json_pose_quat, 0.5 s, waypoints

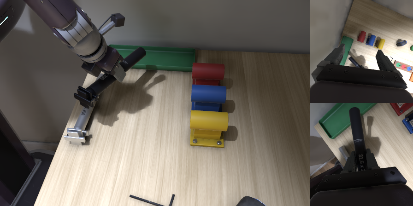R 385 121 908, 11 42 -90, 95 -31 -3, 31. L 510 205 1168, 44 15 -88, 32 -95 0, 94. Camera 651 -389 1407, -20 64 -74, 97 26 -4
{"right": {"position": [0.385, 0.121, 0.908], "rotation": [0.143, -0.790, -0.571, -0.171], "gripper": 0.031}, "left": {"position": [0.510, 0.205, 1.168], "rotation": [0.041, -0.958, -0.158, -0.237], "gripper": 0.094}}

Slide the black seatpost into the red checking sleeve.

{"right": {"position": [0.388, 0.137, 0.920], "rotation": [0.101, -0.887, -0.413, -0.179], "gripper": 0.021}}
